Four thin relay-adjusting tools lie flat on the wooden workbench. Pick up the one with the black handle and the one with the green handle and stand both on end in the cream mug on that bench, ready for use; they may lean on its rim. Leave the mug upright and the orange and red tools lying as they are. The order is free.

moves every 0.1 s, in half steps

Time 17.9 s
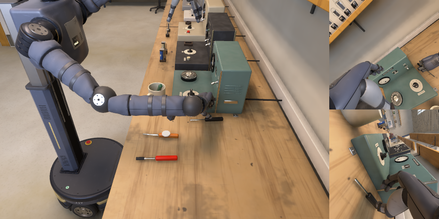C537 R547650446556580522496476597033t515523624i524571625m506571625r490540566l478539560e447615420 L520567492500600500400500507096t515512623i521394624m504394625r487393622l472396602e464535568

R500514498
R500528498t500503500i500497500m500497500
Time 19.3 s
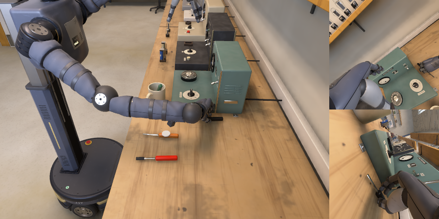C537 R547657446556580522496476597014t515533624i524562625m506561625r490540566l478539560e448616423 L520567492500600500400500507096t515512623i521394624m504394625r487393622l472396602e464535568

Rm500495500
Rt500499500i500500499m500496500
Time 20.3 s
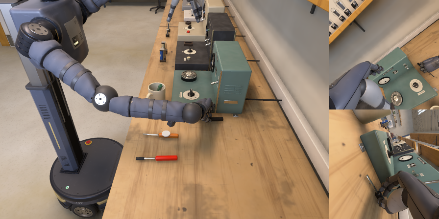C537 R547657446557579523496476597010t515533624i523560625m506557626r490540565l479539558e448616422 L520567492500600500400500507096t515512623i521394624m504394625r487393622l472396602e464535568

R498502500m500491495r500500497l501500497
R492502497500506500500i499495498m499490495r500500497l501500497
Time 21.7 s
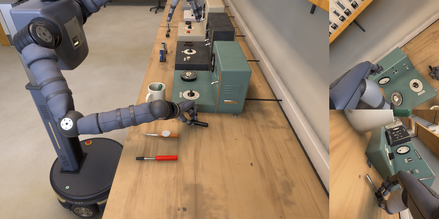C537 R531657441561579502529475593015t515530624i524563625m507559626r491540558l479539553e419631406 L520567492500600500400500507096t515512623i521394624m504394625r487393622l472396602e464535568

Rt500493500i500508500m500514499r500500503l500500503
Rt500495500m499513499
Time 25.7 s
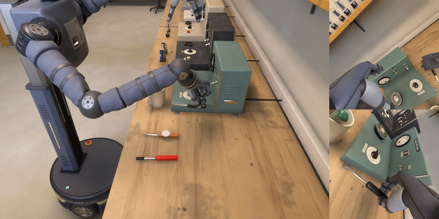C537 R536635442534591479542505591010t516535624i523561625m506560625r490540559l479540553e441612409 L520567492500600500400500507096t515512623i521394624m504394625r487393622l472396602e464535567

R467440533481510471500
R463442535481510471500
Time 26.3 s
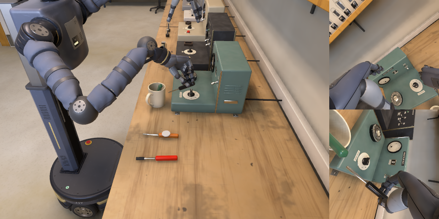C537 R524617454557569455555508583010t516535624i523561625m506560625r490541557l478542551e435614403 L520567492500600500400500507096t515512623i521394624m504394625r487393622l472396602e464535568

R456460544479510472500
R454464546479512472500
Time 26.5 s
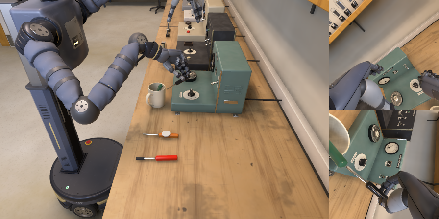C537 R519612458563558448560507580010t516535624i523561625m506560625r490542556l478542551e435615405 L520567492500600500400500507096t515512623i521394624m504394625r487393622l472396602e464535568

R452468546481512471500
R452470548481512471500
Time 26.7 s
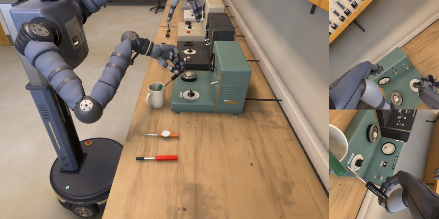C537 R514608463566547442564506577010t516535624i523561625m506560625r490542556l478542551e437617408 L520567492500600500400500507096t515512623i521394624m504394625r487393622l472396602e464535568

R452474548479512472500
R450476550479512472500
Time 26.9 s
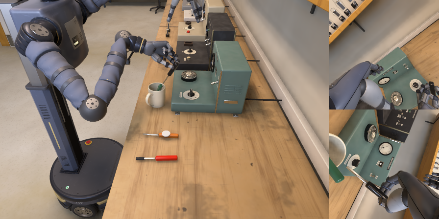C537 R508605468568535435568504573010t516535624i523561625m506560625r490542556l478542551e439618412 L520567492500600500400500507096t515512623i521394624m504394625r487393622l472396602e464535568

R448480551479512472500
R450484548481512471500
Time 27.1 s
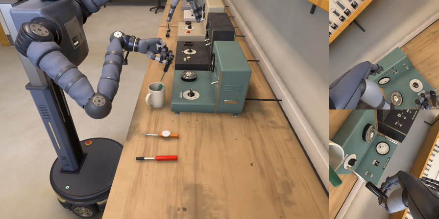C537 R503603474568523430571502570010t516535624i523561625m506560625r490542556l478542551e442620418 L520567492500600500400500507096t515512623i521394624m504394625r487393622l472396602e464535568

R456490544484512475500
R463498537484510479500
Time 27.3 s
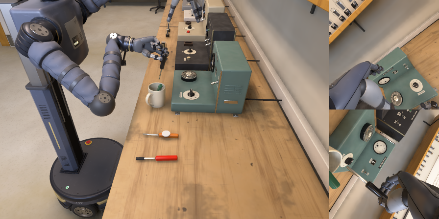C537 R498602478567513427574499567010t516535624i523561625m506560625r490542556l478542551e444622423 L520567492500600500400500507096t515512623i521394624m504394625r487393622l472396602e464535568

R474506526488506483500
R483512517493504489500e496518520
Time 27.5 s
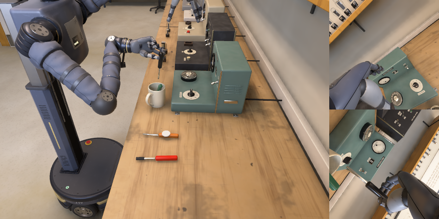C537 R495602481566506425575497566010t516535624i523561625m506560625r490542556l478542551e445623427 L520567492500600500400500507096t515512623i521394624m504394625r487393622l472396602e464535568

R491508507496504494500e493516513
hold
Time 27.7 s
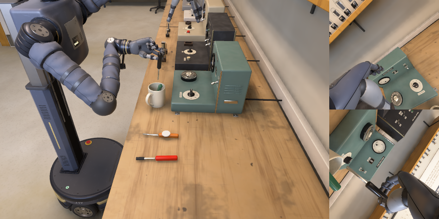C537 R494603481565504424576497565010t516535624i523561625m506560625r490542556l478542551e444625428 L520567492500600500400500507096t515512623i521394624m504394625r487393622l472396602e464535568

R500500500
hold
R500504500
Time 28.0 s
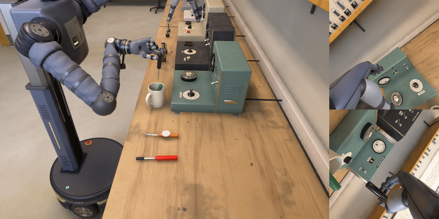C537 R494603481565504424576497565010t516535624i523561625m506560625r490542556l478542551e444625428 L520567492500600500400500507096t515512623i521394624m504394625r487393622l472396602e464535568

R500528500498500502500e476528498
R500554498e459542495
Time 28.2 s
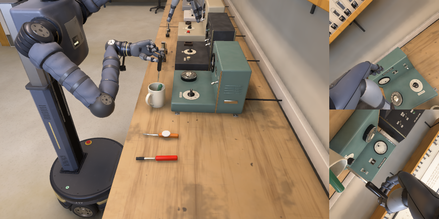C537 R494607481565504424576499565010t516535624i523561625m506560625r490542556l478542551e442627428 L520567492500600500400500507096t515512623i521394624m504394625r487393622l472396602e464535568

R500570500
R500576500500498500500
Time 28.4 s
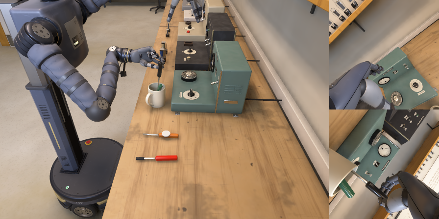C537 R494615481565504424576498565010t516535624i523561625m506560625r490542556l478542551e437631427 L520567492500600500400500507096t515512623i521394624m504394625r487393622l472396602e464535568

R500574500
R500564500
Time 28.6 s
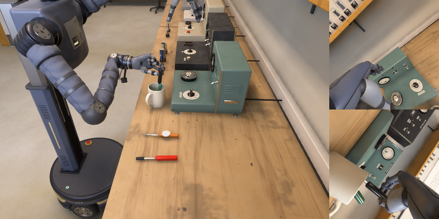C537 R495623481565504424576499565010t516535624i523561625m506560625r490542556l478542551e434634426 L520567492500600500400500507096t515512623i521394624m504394625r487393622l472396602e464535568

R498548500
R498532500t502519493i499490497m499490496r500501499e494504497
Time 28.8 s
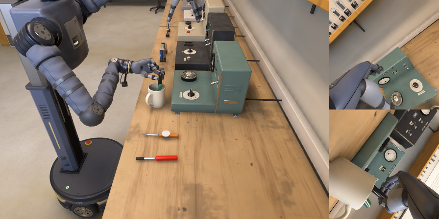C537 R494628481565504424576499565010t516535624i523561625m506560625r490542556l478542551e431635425 L520567492500600500400500507096t515512623i521394624m504394625r487393622l472396602e464535568

R500520500t500507498i500497499m500496499r500501500
R500510500t500499500i500501500m500501500r500499500
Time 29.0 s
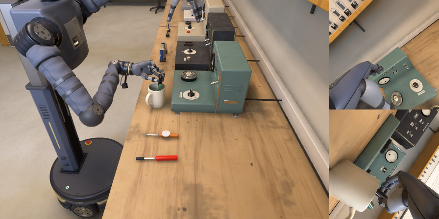C537 R494630481565504424576499565012t516534624i524561625m506561626r490543556l478542551e431636425 L520567492500600500400500507096t515512623i521394624m504394625r487393622l472396602e464535568

R500504500t500498500i499502500m500502500r500499500
Rt500497500i499503500m500503500
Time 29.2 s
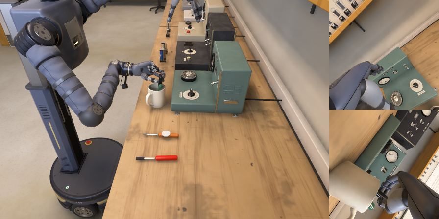C537 R494630481565504424576499565015t516533624i523563625m506562625r490541556l478542551e431636425 L520567492500600500400500507096t515512623i521394624m504394625r487393622l472396602e464535568

Rt500496500i500504500m500504500
Rt500493500i500506500m500506500r500499502l501498502
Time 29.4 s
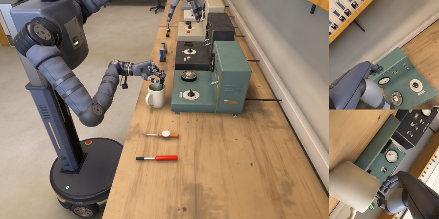C537 R494630481565504424576499565019t516530624i523565625m506565626r490541556l478542551e431636425 L520567492500600500400500507096t515512623i521394624m504394625r487393622l472396602e464535567

Ri500504500m500504500r500499506l501497503
R498494502t500495500i500504500m500504500r500499505l500498505
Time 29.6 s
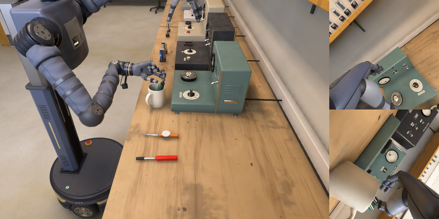C537 R494630481565504424576499565027t516526624i523568625m506568626r490540560l479539554e431636425 L520567492500600500400500507096t515512623i521394624m504394625r487393622l472396602e464535567

R495480506t500493500i500506500m500506500
R489464513r500500502l500500503
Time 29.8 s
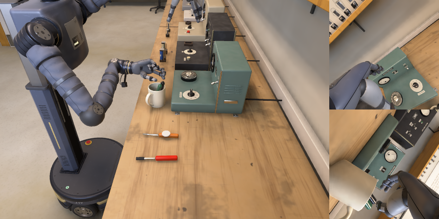C537 R494627482565504425576499565034t515523624i523572625m506571626r490540562l478539556e431636425 L520567492500600500400500507096t515512623i521394624m504394625r487393622l472396602e464535567

R480446524r500500502
R473434534r500500502l501500502e512510549
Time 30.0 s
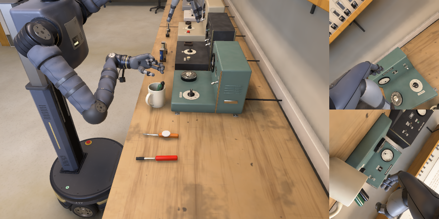C537 R491621485566504425575498566038t515520624i523574625m506573626r490540563l478539557e433636429 L520567492500600500400500507096t515512623i521394624m504394625r487393622l472396602e464535567

R466426543r500500502e494530575
R460430546r500500502l501500502e495528585
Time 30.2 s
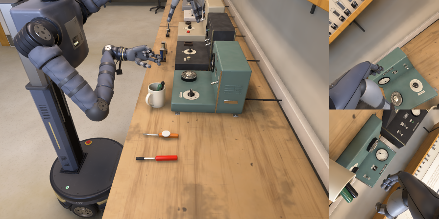C537 R487613490566504425575499566039t515520624i523574625m506574626r490540564l479539558e433638436 L520567492500600500400500507096t515512623i521394624m504394625r487393622l472396602e464535568

R462444543r500500502e497520579
R467462537l500500501e484522570
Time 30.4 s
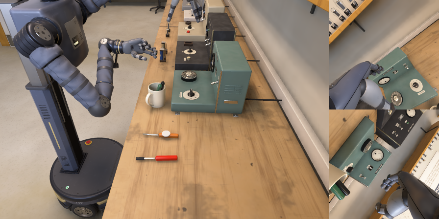C537 R483607495566504425575499566039t515520624i523574625m506574626r490540565l479539559e433641445 L520567492500600500400500507096t515512623i521394624m504394625r487393622l472396602e464535568

R474480528e471524559
R482490520e471520541
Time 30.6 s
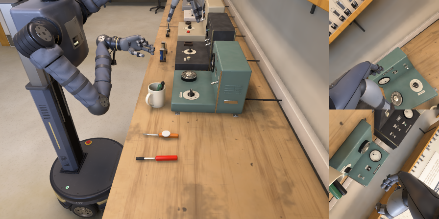C537 R480605497565504424576499565039t515520624i523574625m506574626r490540566l479539559e430643452 L520567492500600500400500507096t515512623i521394624m504394625r487393622l472396602e464535568

R491496511e484510521
hold
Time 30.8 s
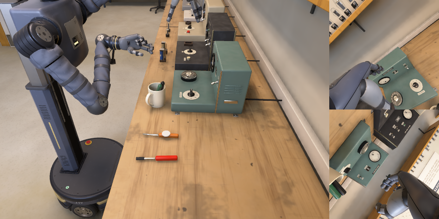C537 R480605498565504424576499565039t515520624i523574625m506574626r490540566l479539560e428645455 L520567492500600500400500507096t515512623i521394624m504394625r487393622l472396602e464535568

R500502500
hold
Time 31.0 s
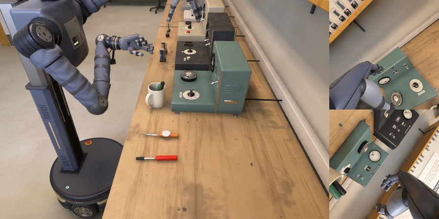C537 R480605498565504424576499565039t515520624i523574625m506574626r490540566l479539560e427645455 L520567492500600500400500507096t515512623i521394624m504394625r487393622l472396602e464535568

hold
hold
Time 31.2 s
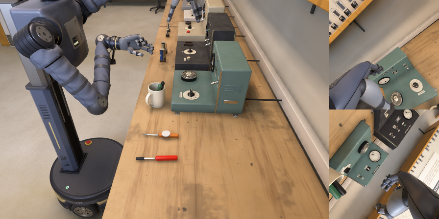C537 R480605498565504424576499565039t515520624i523574625m506574626r490540566l479539560e427645454 L520567492500600500400500507096t515512623i521394624m504394625r487393622l472396602e464535568

hold
hold
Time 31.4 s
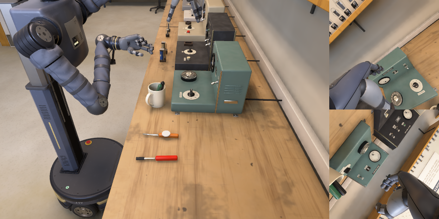C537 R480605498565504424576499565039t515520624i523574625m506574626r490540566l479539560e427645454 L520567492500600500400500507096t515512623i521394624m504394625r487393622l472396602e464535568

hold
hold
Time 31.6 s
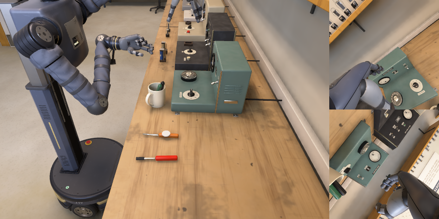C537 R480605498565504425576499565039t515520624i523574625m506574626r490540566l479539560e427645454 L520567492500600500400500507096t515512623i521394624m504394625r487393622l472396602e464535568

hold
hold
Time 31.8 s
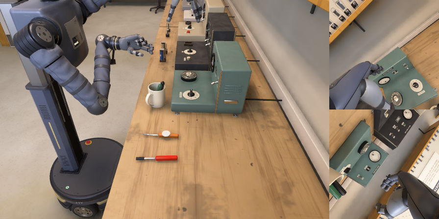C537 R480605498565504425576499565039t515520624i523574625m506574626r490540566l479539560e427645454 L520567492500600500400500507096t515512623i521394624m504394625r487393622l472396602e464535568

done
